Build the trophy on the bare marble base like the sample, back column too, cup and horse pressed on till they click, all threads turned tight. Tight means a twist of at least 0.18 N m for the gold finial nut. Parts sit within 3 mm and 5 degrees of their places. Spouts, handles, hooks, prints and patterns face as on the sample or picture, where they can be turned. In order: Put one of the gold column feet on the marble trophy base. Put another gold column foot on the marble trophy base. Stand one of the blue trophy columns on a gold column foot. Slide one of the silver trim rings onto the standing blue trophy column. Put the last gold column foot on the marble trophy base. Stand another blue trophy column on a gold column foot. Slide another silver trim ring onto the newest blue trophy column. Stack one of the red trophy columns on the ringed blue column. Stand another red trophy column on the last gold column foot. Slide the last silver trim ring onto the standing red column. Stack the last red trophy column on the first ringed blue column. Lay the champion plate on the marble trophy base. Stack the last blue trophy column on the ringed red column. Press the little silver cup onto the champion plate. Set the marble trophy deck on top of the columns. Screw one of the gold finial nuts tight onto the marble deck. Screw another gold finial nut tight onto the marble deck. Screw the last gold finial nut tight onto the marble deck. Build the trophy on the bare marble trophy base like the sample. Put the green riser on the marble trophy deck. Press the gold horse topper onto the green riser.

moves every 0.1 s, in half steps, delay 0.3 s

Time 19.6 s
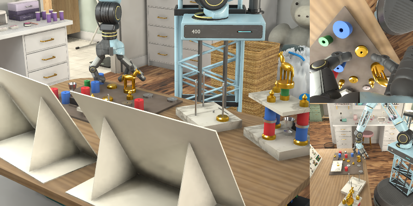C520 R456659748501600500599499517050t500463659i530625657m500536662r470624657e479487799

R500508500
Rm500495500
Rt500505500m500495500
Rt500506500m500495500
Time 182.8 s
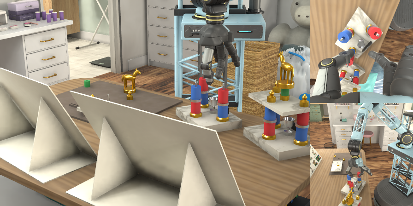C520 R550627662501600500551499586042t500467676i530622660m500532678r470624657e501496748

Ri500479511m500531496
Rt500481494m500519496
hold
hold
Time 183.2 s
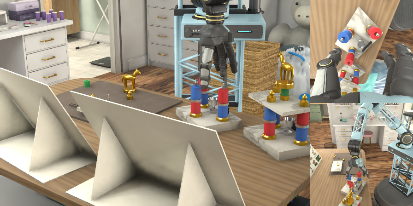C520 R550627662501600500551499586134t500420681i530598675m500577682r470597675e501496748

R500486500t500499498i500497500m500499499r500497500
R494472500t500503499i500494500m500495499r500494500
R479464503t500507500i500492500m500492500r500492500
R459466504t500509500i500491500m500491500r500491500
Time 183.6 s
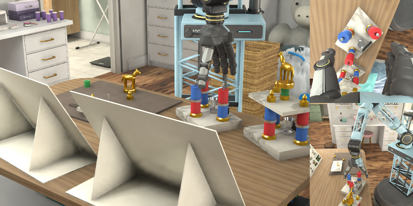C520 R550627662501600500551499586152t500409676i530591678m500590678r470591678e501496748

R429474507500504500500t500510500i500490500m500490500r500490500
R406484508500504500500t500509500i500490500m500490500r500490500e459500541
R389496510500506500500t500507500i500496500m500496500r500496500
R385506511t500506500i500496500m500496500r500496500
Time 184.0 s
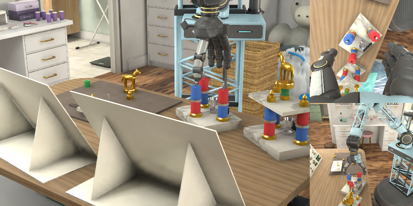C520 R546621662501600500551500586143t500416676i530582678m500581678r470582678e500493752

R387518511500506500500t500504502i500495501m500496501r500495501
R389530510t500496500i500499500m500500499r500499500
R389538510501506502500t500498499i500499500m500499500r500499500
R389540510t500502499i500501500m500501500r500501500e454534517
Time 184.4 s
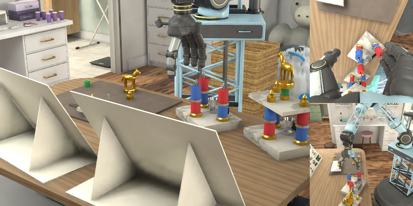C520 R522619664501600500554500584123t500426677i530573678m500572678r470572678e491494761

R390538511500506503500t500517501i500492501m500492501r500492501e452536518
R390540511t500501500i500500499m500499500r500500499e454536517
R392540510500504500500t500505500i500498500m500498500r500498500
R392540510500504500500t500495498i500503499m500503499r500503499
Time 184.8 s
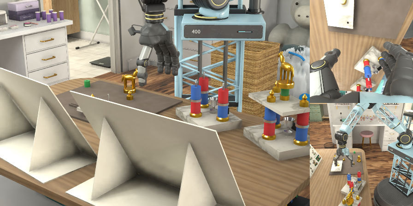C520 R499627666501600500557499582122t500426677i530571679m500571678r470571679e482499765

R392540510498506501500t500497499
R394538510500506503500
R412538509500504503500i500501500r500501500
R432540507
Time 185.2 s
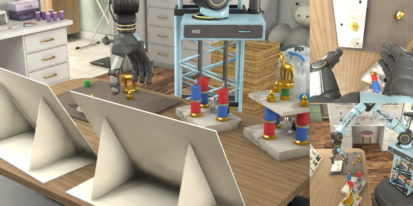C520 R476636667502600500559499580116t500430676i530569678m500569678r470569678e472508768

R461534505498502501500
R484528500
R499514498
hold
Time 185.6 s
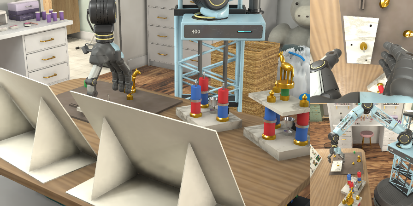C520 R459644669501600500562499579119t500428676i530570678m500570678r470570678e465515769

hold
R500500500
hold
hold
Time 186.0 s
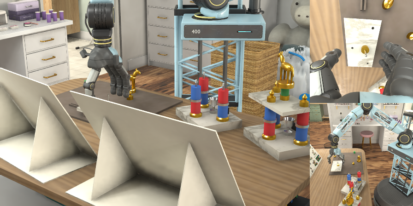C520 R458647669501600500562500578119t500428676i530570678m500570678r470570678e464517768

hold
R500506500
R500516500e493514495
R499532498e491522492
R499540498e492524488
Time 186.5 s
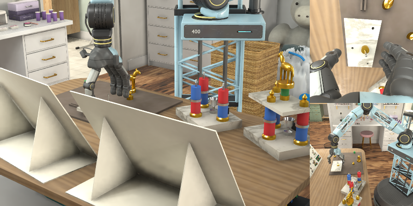C520 R458647669500600500562500578119t500428676i530570678m500570678r470570678e464517768

R502538499e494520487
R502530499t500502500i500498500m500498500r500498500e495516491
R501524502t500505500i500495500m500495500r500495500e496512493
R498518501m500495500e498508494
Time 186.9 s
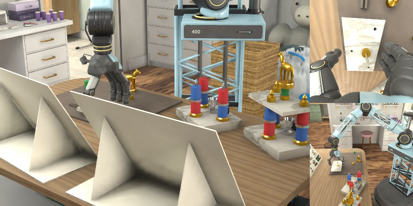C520 R458652668501600500562500578119t500428676i530570678m500570678r470570678e463521767

Ri500495500m500494500r500495500e499504498
Ri500495500m500494500r500495500
Rt500502500i500495500m500494500r500495500
Rt500503500i500495500m500500501r500495500
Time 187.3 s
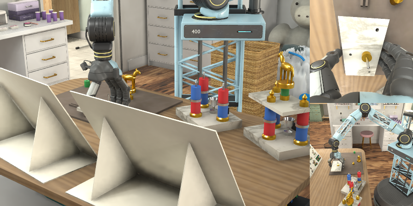C520 R458658669501600500562500578112t500431676i530567678m500567678r470567678e462524765

Rt500504500i500501500m500501500r500500501
Rt500505500i500497500m500495500r500497500
Rt500521500i500488500m500487500r500488500
Rt500536497i500479500m500479500r500479499
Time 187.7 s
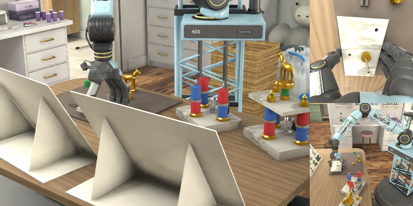C520 R458658668500600500562500578107t500434676i530563678m500563678r470563678e462524765

R503492500t500541495i500477499m500477499r500477499
R503486500t500543494i500475499m500476499r500476499
R500476500
R500468500
R500466500
R500476500
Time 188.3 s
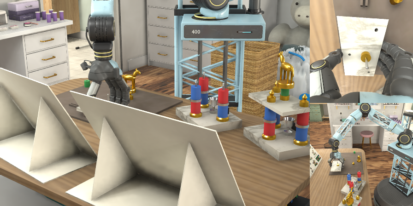C520 R458657668501600500562500578101t500436676i530560678m500560678r470560678e462523765

R498486501
hold
hold
hold
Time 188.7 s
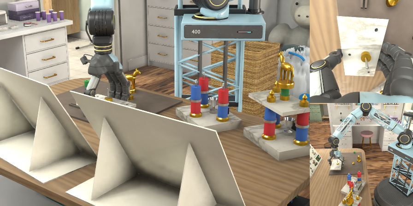C520 R458652668500600500562500579101t500436676i530560678m500560678r470560678e463521767

R503484500
R507470499500502500500
R526454496500506500500
R550446493500508500500e524462500
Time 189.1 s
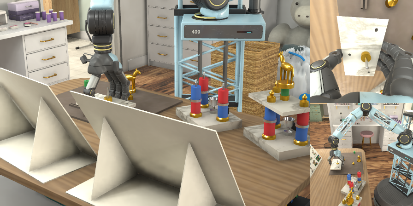C520 R458652668501600500562500578101t500436676i530560678m500560678r470560678e463520767

R576444489501512502500e534456494
R590446487501514502500e543452489
R597450486500516500500
R600448487500518500500
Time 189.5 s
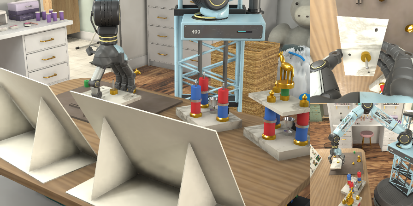C520 R465643667500600500565500576101t500436676i530560678m500560678r470560678e466515768

R599448488500518500500
R599450485500516500500
R599452485500516497500
R600450487500516497500
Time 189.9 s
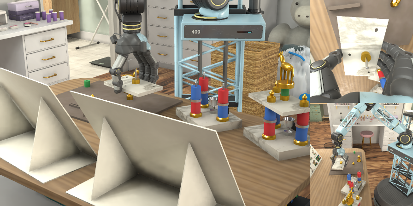C520 R482634665500600500573500568101t500436676i530560678m500560678r470560678e476505765

R600456487502516499500e546470483
R602462485500516500500e547474480
R604472485500518500500e550478475
R606480487500518500500
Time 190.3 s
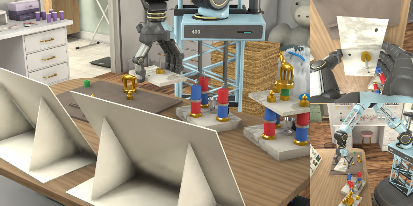C520 R505624662500600500582500558101t500436676i530560678m500560678r470560678e488496762

R604486485500516500500
R596492485499516498500
R576500489500514497500
R556508494502510499500
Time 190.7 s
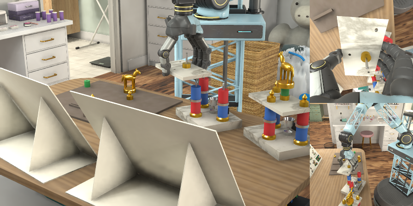C520 R527619660499600500589500547101t500436676i530560678m500560678r470560678e498491757

R529516496
R513516499
R501510502
hold
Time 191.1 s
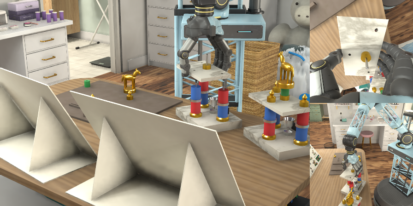C520 R542620658500600501592500538101t500436676i530560678m500560678r470560678e507490751

hold
hold
hold
hold
R500502503498500501500
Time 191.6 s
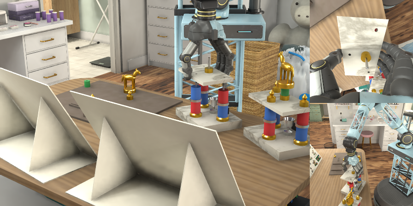C520 R543623658500600501592500539101t500436676i530560678m500560678r470560678e507491749

R500510506
R500514506
R501512502
R500506500
hold
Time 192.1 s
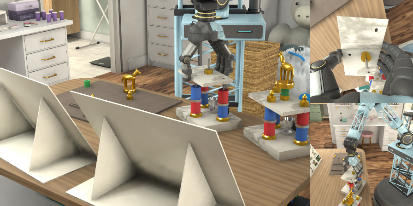C520 R542625659500600500592500539101t500436676i530560678m500560678r470560678e507491749

hold
R500494500
hold
hold
hold
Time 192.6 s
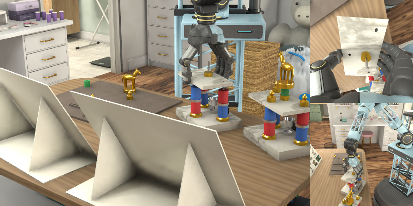C520 R542626659500600500592500539101t500436676i530560678m500560678r470560678e507492748

R500494500
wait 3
R501506502
R501520502t500533497i500482499m500482499r500482499
R500524500t500511500i500494500m500494500r500494500
R500518500t500499500i500501500m500501500r500501500
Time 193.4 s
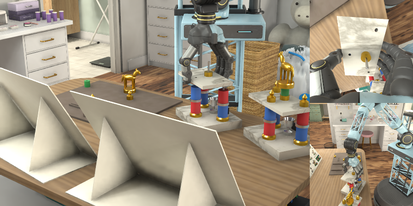C520 R542626658500600500592500539101t500436676i530560678m500560678r470560678e507492748

hold
Ri500501500m500501500r500501500
Rt500501500i500501500m500501500r500501500
R500498500t500498500i500503500m500503500r500503500
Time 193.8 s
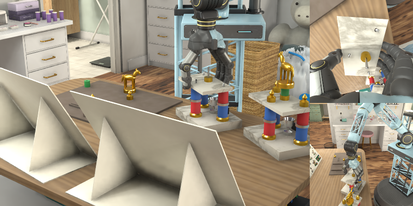C520 R543631659500600500592500539105t500433676i530562678m500561678r470561678e507494746

Rt500494500i500507500m500507500r500507500
Rt500491500i500509500m500509500r500509500
Rt500495500i500505500m500506500r500506500
Rt500498500i500502500m500502500
R500498500t500501500
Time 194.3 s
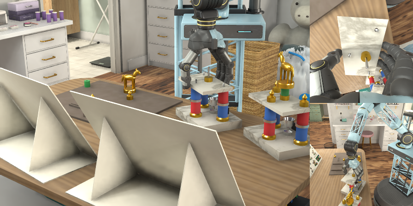C520 R543631659500600500592500539111t500431676i530565678m500565678r470565678e507494746

R500490500
R500480500
R498460501e496486520
R500446500
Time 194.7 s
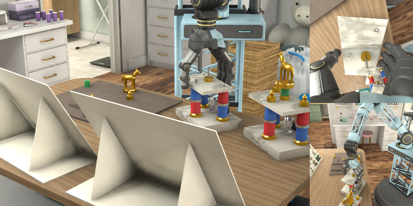C520 R543630659500600500592500539120t500427676i530570678m500571678r470570678e507494746

R500440500
R501446502
R501462502
R500476500
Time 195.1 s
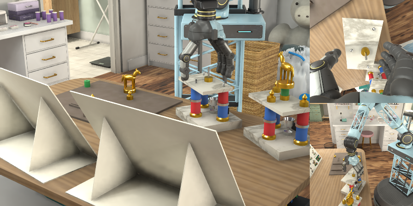C520 R542621658500600500592500539120t500427676i530570678m500571678r470570678e507491750

R500490500
hold
hold
hold
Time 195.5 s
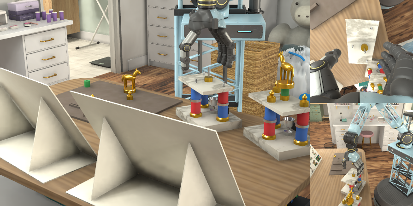C520 R543614659500600500592500539120t500427676i530570678m500571678r470570678e508487753

hold
hold
R499500498
R499502498
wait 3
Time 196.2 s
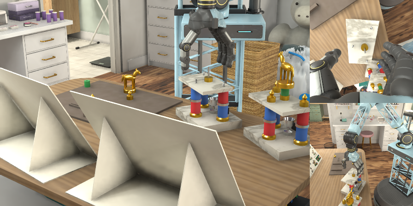C520 R543614659500600500592500539120t500427676i530570678m500571678r470570678e508487754

Rt500499500i500503500m500501500r500503500
Rt500494502i500512498m500506501r500516498
Rt500490502i500537490m500513501r500533492
Rt500486501i500540487m500516500r500543484
Rt500486499i500537482m500513499r500532485
Rr500518489
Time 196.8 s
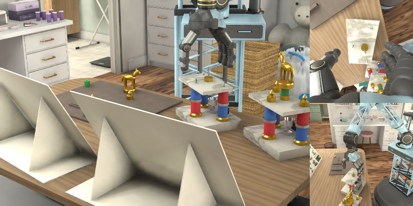C520 R542614658500600500592500539128t500424677i530578677m500575679r470581678e508487753

Ri500512491r500510492
Ri500505496r500507494
hold
R498492501t500503500m500496500
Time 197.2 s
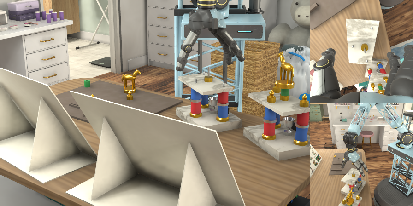C520 R542614658500600500592500539152t500409676i530621660m500591678r470619661e508487753

R498480501t500507500m500493500
R497470503499502498500t500510500m500490500
R497468505t500510500m500490500
R488480513500506500500t500509500m500490500
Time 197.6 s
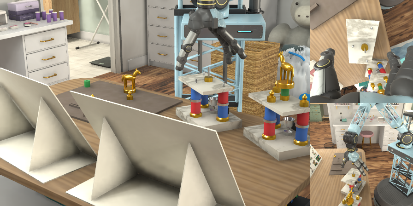C520 R542614659500600500592500539152t500408676i530624657m500589678r470624657e508487754

R474500522500512500500t500508500m500490500
R455516537500522500500t500507499m500490499
R437522553500530500500t500506499m500489500
R425524563500536500500t500506499m500489500
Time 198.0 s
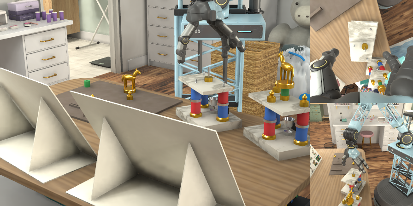C520 R541609660500600499593500536130t500422677i530624657m500575678r470625657e509484758

R421526567500538500500t500507499m500489500e487482549
R418526567500540500500t500508500m500489500
R419528569502540499500t500509500m500489500
R419528569502538499500t500509500m500488500
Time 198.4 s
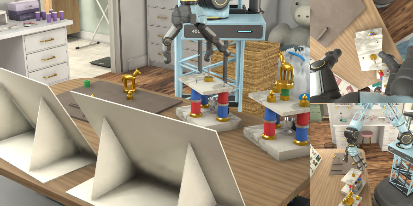C520 R529613669500600499598500517112t500428676i530624657m500563678r470625657e508480765

R419530569500538500500t500509500m500488500
R419532569500538500500t500509500m500488500
R421540567501538502500t500509500m500489500
R422550566501538502500t500509500m500489500
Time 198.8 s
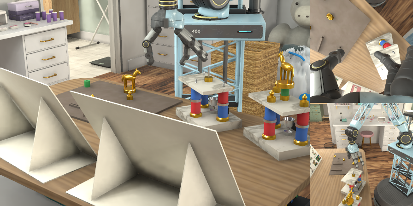C520 R510619685501600499599499486086t500439676i530624657m500548678r470625657e505477775

R425556563501536502500t500510500m500489500
R428558563500534500500t500511500m500495500
R428558561500534500500t500511500m500495500e465518509
R434556555500532500500t500512500e466520506
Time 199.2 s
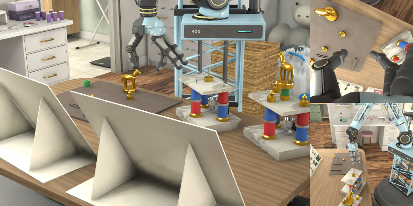C520 R495627697500600499593500462065t500447676i530624657m500536678r470625657e503476780

R448554543501526502500t500512500e470520497
R466546528500516503500t500501500m500498500
R485534513t500509498i500497503m500485496r500497503
R495520504t500502500i500501500m500501500r500500501
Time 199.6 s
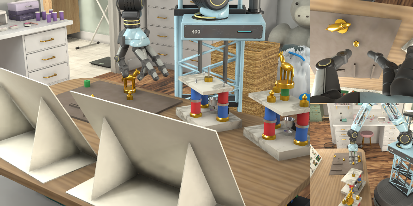C520 R481639709501600500581499441046t500459676i530624657m500528678r470625657e495480782

R500508500t500505500m500504501
R502502499500500500500t500503501i500501499m500507502r500501499
Rt500503500
Rm500501500
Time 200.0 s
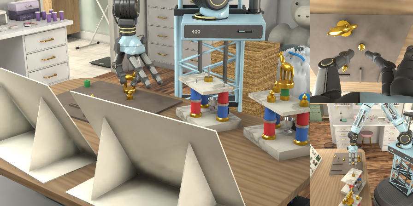C520 R476647713500600499576500435032t500467675i530625657m500522677r470625657e492483780

Ri500502498r500503497
Ri500503497
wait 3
R499508498
R499518498
R499534498
R500544497
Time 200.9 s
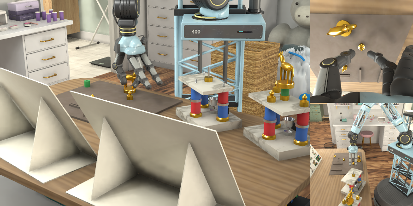C520 R476647712500600499576499435034t500470676i530622659m500527678r470622659e492483779

R500542497
R500534500t500501500i500502498m500498500r500502498
R500524500t500505500m500495500
R500518500
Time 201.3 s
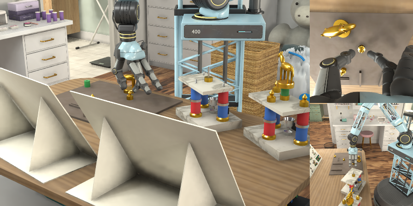C520 R476652712500600500576499435034t500470676i530622659m500527678r470622659e489487775

R500510500t500505500m500495500r500503497
Rt500505500m500495500
Rm500495500
Rt500502499m500496498
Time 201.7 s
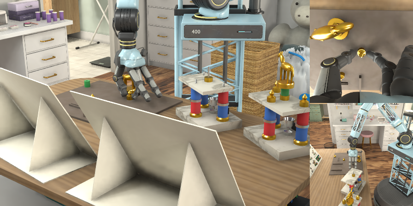C520 R476659712500600500576499435029t500472676i530622660m500525678r470621660e487490772

Rt500507497i500500499m500488495r500501499
R500498500t500512495i500496503m500480492r500497502
R500490500t500514495i500493505m500479492r500494505
R500480500t500512496i500494504m500482493r500493505
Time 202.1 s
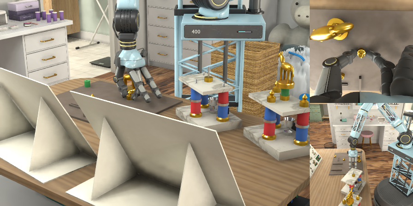C520 R476660712500600500576499435023t500475676i530621660m500521679r470621661e487490771

R500468500t500507498i500496503m500489497r500495504
R501460502t500506498m500492497r500496503
R500462500i500501499r500495503
R500474500502500499500m500491497r500497502
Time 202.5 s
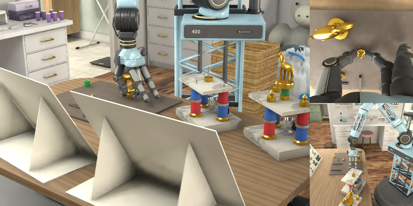C520 R476658712500600499576499435020t500476675i530609669m500520677r470613667e488489773

R500488500
R500496500r500497502
Rr500498501
hold
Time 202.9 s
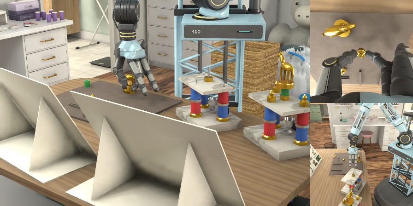C520 R476651712500600500576500435021t500476675i530605672m500521678r470607671e491485777

R500498500
R500486500r500498501
R505472496500502500500
R520454483500506500500r500497502
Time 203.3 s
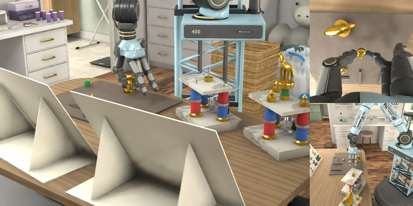C520 R476650712501600500576500435021t500476675i530603673m500521678r470605672e491485777

R536440468500510500500
R553434454500514500500
R566434445500518500500
R571436438500520500500i500505497m500489496r500501499
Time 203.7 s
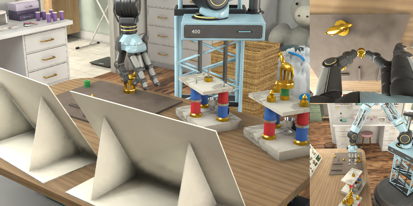C520 R479643710501600500574499433021t500476675i530603673m500521678r470603673e493482779

R571436438500520500500t500508498m500487496
R571440438500520500500t500509497m500485494r500500499e542484487
R574448435502520499500t500511497m500483494r500498501e537490481
R578458431500522497500t500512496m500481493r500496502e536496471
